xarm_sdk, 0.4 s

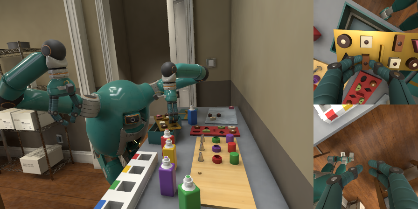R 332 -410 196, 0 0 -100, 11 -99 0, 12, tips 0 -15 145, 12 14 146, -12 14 147. L 418 26 90, 0 -1 -100, -82 57 -1, 13, tips 0 15 146, 12 -15 146, -12 -15 147. Base. Camera 1017 -602 378, -72 65 -23, 68 73 -9
right.set_servo_cartesian([331.7, -410.1, 196.2, 179.9, -0.2, 6.0])
right.set_gripper_position(81)
right.move_thumb(0.0, -15.1, 144.9)
right.move_index(11.5, 13.8, 146.2)
right.move_middle(-11.5, 14.2, 146.7)
left.set_servo_cartesian([417.8, 25.9, 90.5, -179.7, -0.3, -124.9])
left.set_gripper_position(88)
left.move_thumb(0.0, 15.1, 145.7)
left.move_index(11.5, -15.3, 146.3)
left.move_middle(-11.5, -14.8, 146.6)
base.move(0.0, 0.0, 0.0)

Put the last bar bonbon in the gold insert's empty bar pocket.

right.set_gripper_position(78)
right.move_index(11.5, 13.9, 146.1)
right.move_middle(-11.5, 14.4, 146.8)
left.set_servo_cartesian([417.8, 25.7, 90.9, -179.7, -0.3, -124.9])
left.set_gripper_position(113)
left.move_thumb(0.0, 17.7, 145.8)
left.move_index(11.5, -18.2, 146.6)
left.move_middle(-11.5, -17.3, 147.0)
base.move(0.1, -0.1, 0.0)
